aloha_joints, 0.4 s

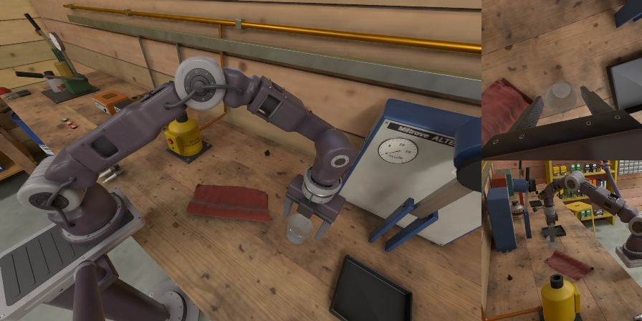R joints 34 56 -16 66 16 60 -51, 459 -374 72, 1 -1 -100, 0 -100 1, 82. Camera 172 -406 531, 55 48 -69, 66 -75 0
[0.599, 0.982, -0.284, 1.145, 0.272, 1.042, -0.897, 0.75]

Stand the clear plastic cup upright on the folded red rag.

[0.602, 1.037, -0.276, 1.160, 0.282, 0.979, -0.903, 0.75]
